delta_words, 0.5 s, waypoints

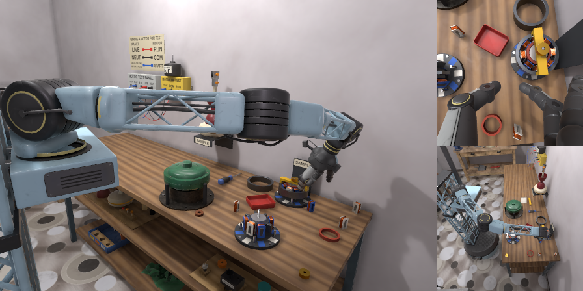R 366 446 977, -28 91 29, 75 2 66, 37, tips 0 -31 176, 30 122 159, 0 29 178, -30 125 157. Base. Camera 583, 1 29 96, 100 -3 0

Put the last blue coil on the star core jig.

R right 40 down 58 away 30 tipaway 7 cw 16 tipleft 4 open 1t500500500i500503497m500500500r500500501 B500500500
